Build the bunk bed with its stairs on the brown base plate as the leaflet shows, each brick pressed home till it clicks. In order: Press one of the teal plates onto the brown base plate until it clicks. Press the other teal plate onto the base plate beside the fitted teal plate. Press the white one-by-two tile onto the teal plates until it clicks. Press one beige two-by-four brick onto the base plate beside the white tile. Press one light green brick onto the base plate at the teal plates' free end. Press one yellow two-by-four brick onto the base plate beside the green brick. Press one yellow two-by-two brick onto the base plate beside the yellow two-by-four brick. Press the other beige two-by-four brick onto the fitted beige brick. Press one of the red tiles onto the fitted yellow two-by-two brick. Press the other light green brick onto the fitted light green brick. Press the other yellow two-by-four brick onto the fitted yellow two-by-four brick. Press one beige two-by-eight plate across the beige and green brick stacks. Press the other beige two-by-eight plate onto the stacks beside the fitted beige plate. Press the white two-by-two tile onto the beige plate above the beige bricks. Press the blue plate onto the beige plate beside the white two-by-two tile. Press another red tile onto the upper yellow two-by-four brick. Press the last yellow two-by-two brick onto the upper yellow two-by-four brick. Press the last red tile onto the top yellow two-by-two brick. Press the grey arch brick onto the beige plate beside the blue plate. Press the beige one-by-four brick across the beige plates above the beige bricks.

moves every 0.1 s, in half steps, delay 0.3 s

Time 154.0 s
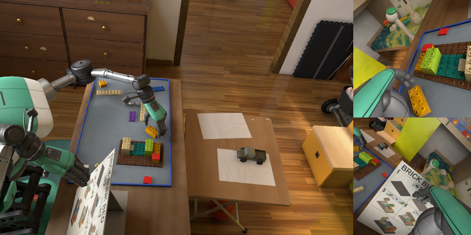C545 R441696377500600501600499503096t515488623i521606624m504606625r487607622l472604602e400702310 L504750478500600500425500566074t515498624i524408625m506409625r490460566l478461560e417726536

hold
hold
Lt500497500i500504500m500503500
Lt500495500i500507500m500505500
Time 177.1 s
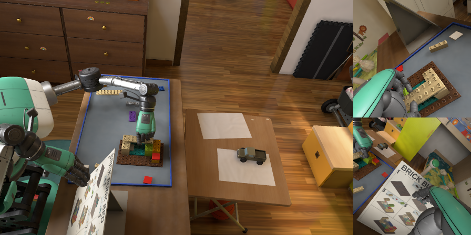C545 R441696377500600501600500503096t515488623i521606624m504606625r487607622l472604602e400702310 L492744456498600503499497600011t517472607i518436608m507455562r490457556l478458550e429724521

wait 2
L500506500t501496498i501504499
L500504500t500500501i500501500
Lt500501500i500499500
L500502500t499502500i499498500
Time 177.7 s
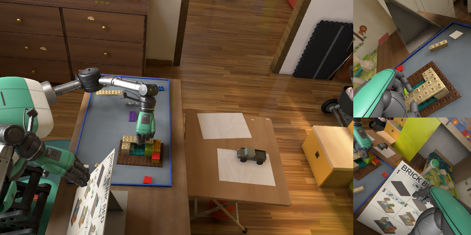C545 R441696377500600501600500503096t515488623i521606624m504606625r487607622l472604602e400702310 L492745456498600503499497600011t517472607i518436608m507455562r490457556l478458550e429725521

L499494502t499503499i499497500
L497486501t501496499i501504499m500501512r500503510l501503509
L491488499497502498500t501494499i501506499
L487494502493504496500t501490500
L489500503t500497500i500504500
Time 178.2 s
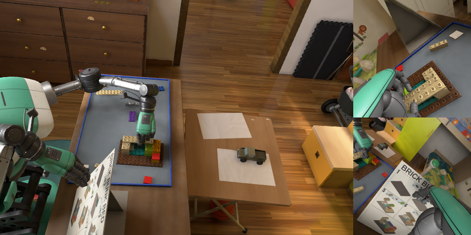C545 R441696377500600501600500503096t515488623i521606624m504606625r487607622l472604602e400702310 L492744456498600503499497600014t516474607i517435608m507455562r490457556l478458550e429724521

hold
Lt500500499
Lt500498500i500504500
L500502500t500497500i500505500
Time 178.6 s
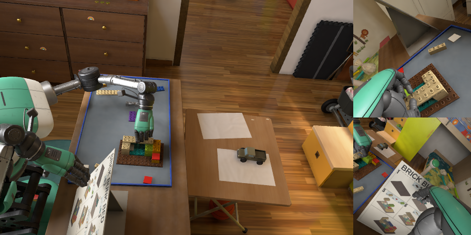C545 R441696377500600501600500503096t515488623i521606624m504606625r487607622l472604602e400702310 L490742456500600500501500600002t517466607i518441608m507456574r490460566l479461559e428725523

Lt500496500
Li500504500
Lt500497500i500503500
Lt500497500
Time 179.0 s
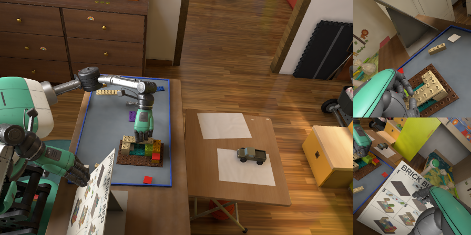C545 R441696377500600501600500503096t515488623i521606624m504606625r487607622l472604602e400702310 L490742456500600500501500600000t517465606i519445608m507456574r490460566l479461559e428725523

L500504500498500499500t500496500
L499514502491500499500t500496500
L499524502484500500500t501496498i501505497m500500499r500500499
L498530503487500499500t501498498i501504498m500500497r500500497l500500497
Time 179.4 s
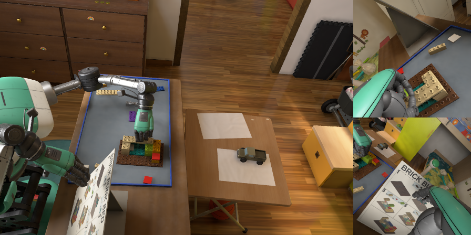C545 R441696377500600501600500503096t515488623i521606624m504606625r487607622l472604602e400702310 L490742456500600500501500600000t517461607i519448608m507456574r490460566l479461559e428725523

L499532502t501496497i501506496
L499540502t502490494i503512493m500500497r500500497
L498544503503500502500t503484490i504517488m500500497r500500497l501499498e497504505
L499538502510500504500i504517489m500500497l501499498
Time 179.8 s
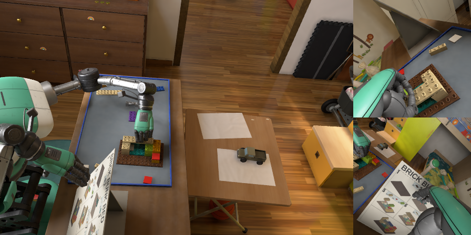C545 R440696377501600501600499503096t515488623i521606624m504606625r487607622l472604602e400702310 L490745456501600492501508600000t517459605i519448608m507456573r490460565l479461559e427728525

L499538502518500504500m500500497r500500497l501499498
L500538500523500505500m500500497l500500498
L500534500526502504500t503484492i503516491
L500516500t502490495i502509494m499500500r500500501l501500500
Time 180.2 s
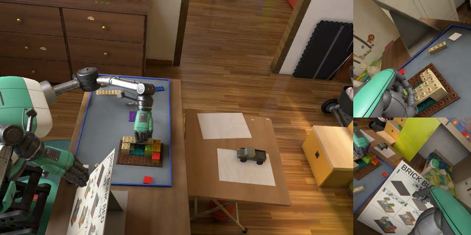C545 R440696376501600501600499503096t515488623i521606624m504606625r487607622l472604602e400702310 L490746456502600493500507600000t517459604i519449606m507456569r490460561l479460555e426728525

L500498500t501501501i500497499m499499503r500499503l500500502
L499484502495500501500t500509503i498488502m500500505r500501504l500501506
L498476503487500499500t500511504i498488502m500500503l500501505
L498482503488500500500m500500502r500501503
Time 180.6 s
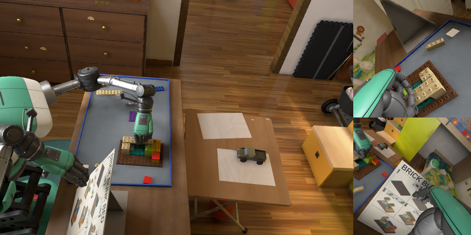C545 R440696376501600501600499503096t515488623i521606624m504606625r487607622l472604602e400702310 L490746456502600505501495600000t517459604i520449606m507456566r490460559l479460553e429725522

Lt500504500m500500502
Li500499500
Lm500500502r500499501
L497500501t500502500i500497500m500500502
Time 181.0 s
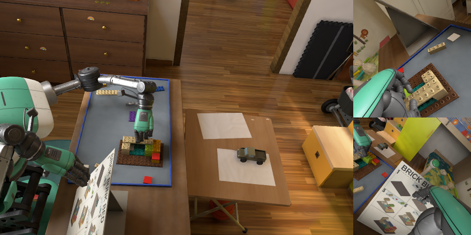C545 R441696377500600501600500503096t515488623i521606624m504606625r487607622l472604602e400702310 L490742456501600501501499600005t517468607i518438608m506456571r490461563l479461559e428725523

L491494511t499508501i499492500
L484490526500498500500t499509501i499492499
L474492550i499494500e468492537
L461496572500496500500t500503499
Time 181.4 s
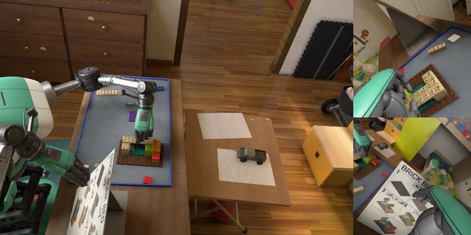C545 R441696377500600501600499503096t515488623i521606624m504606625r487607622l472604602e400702310 L490742456500600500501500600009t517470606i518436608m506456573r491460565l479461559e428725523

L451500587500496500500i500499500
L448504593500496500500t500500499
L447506594500496500500
L447508594499496502500e428502549
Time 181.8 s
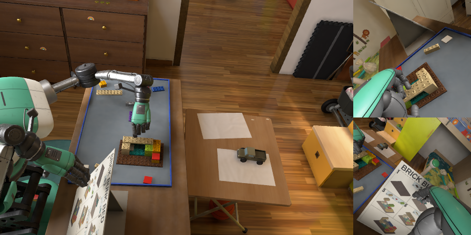C545 R441696376500600501600500503096t515488623i521606624m504606625r487607622l472604602e400702310 L485740466500600500499500600022t516479607i517428608m506456574r491460566l479461559e422724530

L447510594501496503500
L447510594502496501500
L448510593502496501500
L448512593499496502500
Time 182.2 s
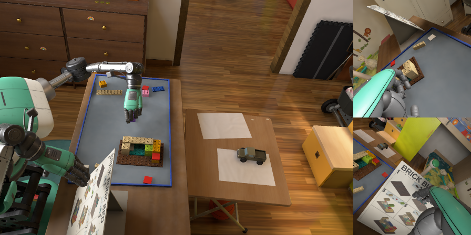C545 R441696377500600501600500503096t515488623i521606624m504606625r487607622l472604602e400702310 L476741485501600499496501600022t517479606i517427607m506456574r491460566l479461559e408727543

L448514593499496502500
L447516594502496501500
L448518593502496501500
L450518594
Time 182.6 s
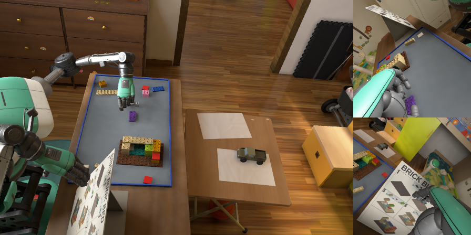C545 R441696377500600501600500503096t515488623i521606624m504606625r487607622l472604602e400702310 L467742503501600500493500600022t517479606i517427607m506456574r491460566l479461559e393728550

L452522590499496502500
L453526584
L462528566502496501500
L475528545
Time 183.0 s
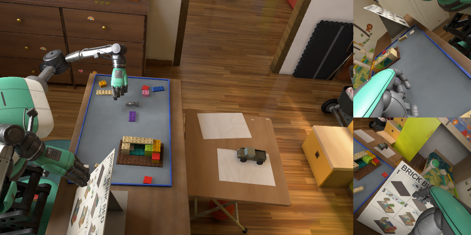C545 R441696377500600501600500503096t515488623i521606624m504606625r487607622l472604602e400702310 L457745523501600500490501600022t517479606i517427607m506456574r491460566l479461559e380728554

L486524522
L495520509
L500514500
L500510500
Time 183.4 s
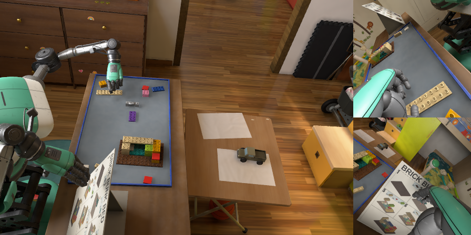C545 R441696377500600501600499503096t515488623i521606624m504606625r487607622l472604602e400702310 L449751540500600500488500599022t517479606i517427607m506456574r491460566l479461559e371728555

hold
hold
hold
L499512497
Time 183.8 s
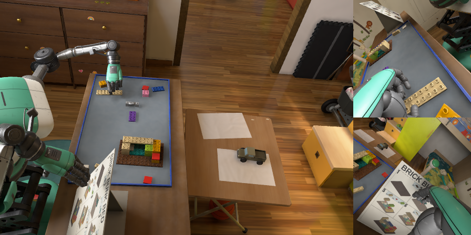C545 R441696377500600501600500503096t515488623i521606624m504606625r487607622l472604602e401702310 L448753541500600500488500599022t517479606i517427607m506456574r491460566l479461559e370728555

L499520497
L498520499
L500514500
hold
hold
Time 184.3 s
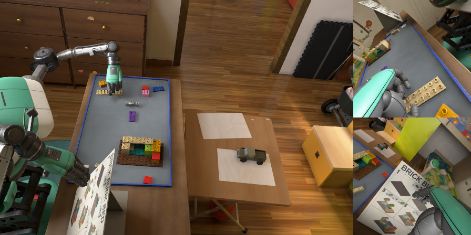C545 R441696377500600501600500503096t515488623i521606624m504606625r487607622l472604602e401702310 L448755541500600500488500599022t517479606i517427607m506456574r491460566l479461559e369728555

Lt500497500i500503500
Lt500495500i500505500
Lt501496500
Lt501497500i501505500
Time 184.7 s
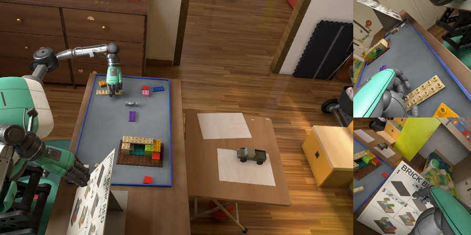C545 R441696377500600501600500503096t515488623i521606624m504606625r487607622l472604602e401702310 L448757541500600500488500599022t517479606i517427607m506456574r491460566l479461559e369728555

Li501505500
Lt500498500i501505500
Lt500498500i500505500
Lt500497500i500505500
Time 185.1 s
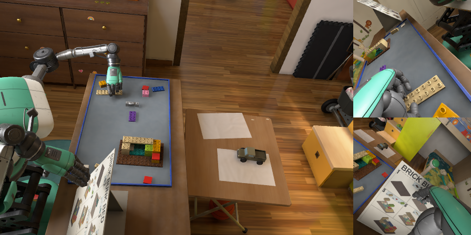C545 R441696377500600501600500503096t515488623i521606624m504606625r487607622l472604602e401702310 L448757541500600500488500599015t517474606i517433608m506456574r491460566l479461559e369728555

Lt500500499i500501500
L500504500t500496499i500504498m500500499r500500499l500500499
Li501504498m500500497r500500498l500500498
L500498500t501496499r500500497l500500497
